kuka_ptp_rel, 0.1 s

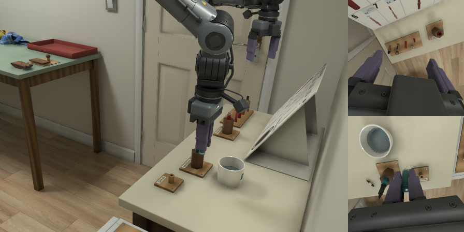R joints 64 24 -109 76 -55 -16 -71, 438 -150 129, 0 0 -100, 54 -84 0, 15. L joints -40 5 -3 140 8 -100 -2, 205 246 273, 0 0 -100, 0 -100 0, 94. Torso joints 786. Base. Camera 992 -581 518, -78 47 -41, 50 87 6

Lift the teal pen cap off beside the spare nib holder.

R: PTP_REL {A1 -3.23, A2 -1.45, A3 2.29, A4 -4.98, A5 1.06, A6 -0.62, A7 6.82}
R: GRIP(0.2)
